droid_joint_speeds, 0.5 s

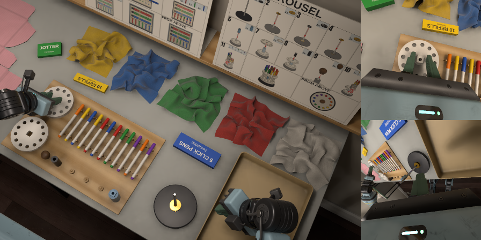R joints 122 31 -80 63 -65 88 -142, 625 -159 169, -10 51 -86, -11 -86 -50, 0. L joints 137 72 -122 96 65 -42 47, 609 496 48, 61 9 -79, 15 -99 0, 28. Torso joints 353. Base. Camera 406 -198 1163, 33 26 -91, 62 -79 0

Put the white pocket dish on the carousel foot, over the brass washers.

[0.00, 0.00, 0.00, 0.00, 0.00, 0.00, 0.00, 1.00, 0.01, 0.00, 0.01, 0.01, 0.01, -0.02, -0.01, 0.93, 0.000, 0.000, 0.000, 0.000]
